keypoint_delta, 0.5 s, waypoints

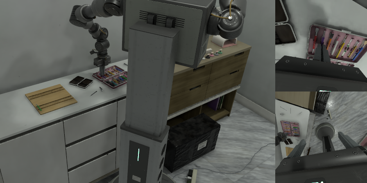R 312 556 1660, 0 100 0, 91 0 -41, 110. L -180 1026 1801, 0 100 0, 70 0 71, 4. Base. Camera 1828, 3 54 84, 100 -6 0

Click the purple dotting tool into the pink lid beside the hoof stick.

R500500500 L500509501496499496502499502 B500500500
